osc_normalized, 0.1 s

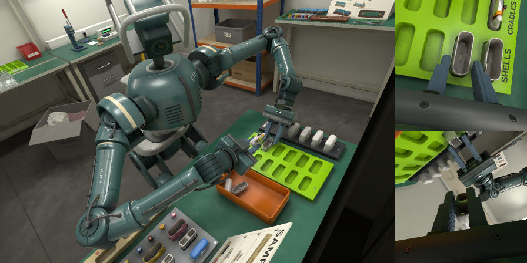R 394 13 144, 2 94 -34, -92 15 35, 17. L 374 168 35, 1 -62 -79, -100 0 -1, 31. Base. Camera 667 -430 643, -59 50 -63, 73 67 -15

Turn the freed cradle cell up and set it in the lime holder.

[-0.002, -0.009, -0.012, -0.008, -0.261, 0.097, 1.00, 0.003, 0.014, 0.106, -0.015, -0.002, 0.000, 0.44, 0.000, 0.000, 0.000]
